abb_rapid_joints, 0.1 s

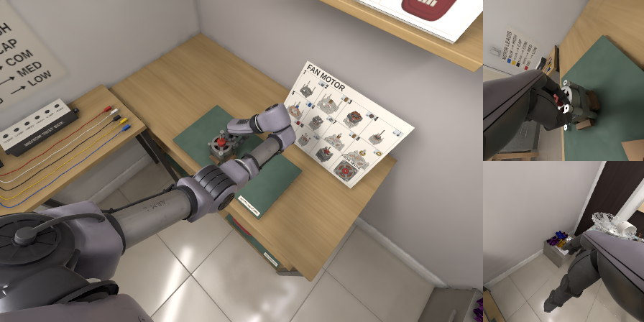R joints -3 7 135 -21 -100 67, 402 -362 246, 31 13 -94, 38 -92 0, 96, tips 15 -12 123, 26 105 124, 5 106 125, -16 106 122, -40 102 103. L joints 42 -1 37 -40 -108 96, 515 374 104, -37 3 -93, 23 -96 -13, 5, tips 15 -31 124, 22 -60 126, 5 -43 74, -11 -40 66, -27 -38 59. Torso joints 480. Base. Head 43 63. Camera 206 43 833, 33 31 -89, 68 -73 0
T_ROB_R: MoveAbsJ [-3.0,7.0,134.6,-21.3,-100.1,66.6], vmax, fine, tool0;
T_ROB_R: g_MoveTo 96.0;
T_ROB_R: Set_thumb [15.0,-12.0,123.1];
T_ROB_R: Set_index [25.9,105.4,124.4];
T_ROB_R: Set_middle [5.0,106.2,125.3];
T_ROB_R: Set_ring [-16.1,106.2,121.7];
T_ROB_R: Set_little [-39.7,102.0,103.2];
T_ROB_L: MoveAbsJ [41.9,-0.8,37.0,-39.9,-107.9,95.9], vmax, fine, tool0;
T_ROB_L: g_MoveTo 5.2;
T_ROB_L: Set_thumb [14.8,-31.5,124.1];
T_ROB_L: Set_index [21.6,-60.0,125.9];
T_ROB_L: Set_middle [5.0,-43.3,74.1];
T_ROB_L: Set_ring [-11.3,-39.9,66.4];
T_ROB_L: Set_little [-27.1,-37.8,59.2];
Set_torso [480.4];
Set_base [0.0,0.0,0.0];
Set_head [43.2,63.1];

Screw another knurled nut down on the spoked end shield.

T_ROB_R: MoveAbsJ [-3.2,7.2,134.8,-21.1,-100.2,66.7], vmax, fine, tool0;
T_ROB_L: MoveAbsJ [38.7,-1.4,42.4,-42.9,-106.3,90.4], vmax, fine, tool0;
T_ROB_L: g_MoveTo 1.2;
T_ROB_L: Set_thumb [15.8,-33.4,123.1];
T_ROB_L: Set_index [21.6,-55.0,123.9];
T_ROB_L: Set_middle [5.0,-43.3,74.2];
T_ROB_L: Set_ring [-11.3,-39.9,65.4];
T_ROB_L: Set_little [-27.3,-37.7,59.4];
